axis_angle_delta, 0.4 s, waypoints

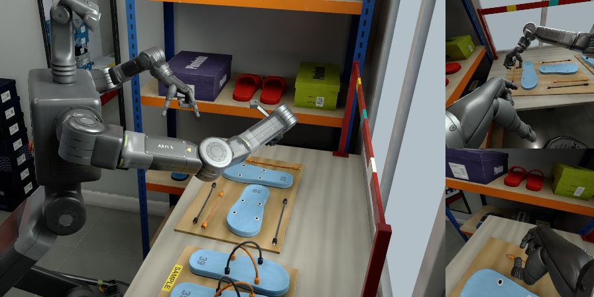R 622 -11 83, -36 32 -88, 67 74 0, 11, tips 17 28 106, 18 66 108, 6 43 74, -10 40 66, -22 39 60. L 391 115 188, -19 -46 -87, -93 37 0, 72, tips 15 12 123, 15 -105 124, 6 -43 74, -10 -40 66, -22 -39 59. Base. Camera -29 -1215 766, 36 82 -45, 92 -39 3

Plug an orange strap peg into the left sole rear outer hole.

right position: 0.7 1.1 -4.1; rotation: 0.55 0.67 0.50 3.3; thumb: 0.0 0.0 0.0; index: 0.0 0.0 0.0; middle: 0.0 0.0 0.1; ring: 0.0 0.0 0.0; little: 0.0 0.0 0.0
left position: 0.0 0.0 0.0; gripper: 7.2; thumb: 0.0 0.0 0.0; index: 0.0 0.0 0.1; middle: 0.0 0.0 0.0; ring: 0.0 0.0 0.0; little: 0.0 0.0 0.0
base: 0.0 0.0 0.0
